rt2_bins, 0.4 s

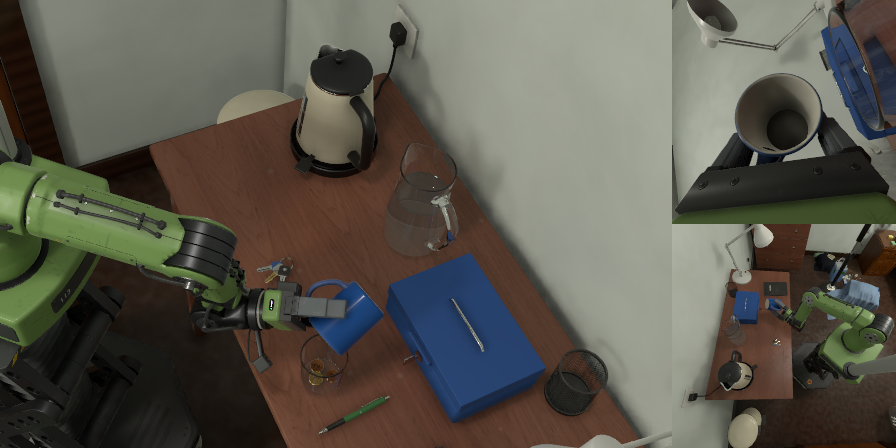R 539 131 173, 96 16 24, 17 37 -91, 79. Camera 658 -543 1409, -13 56 -82, 94 32 7

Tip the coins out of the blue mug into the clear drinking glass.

0 131 133 128 109 139 127 65
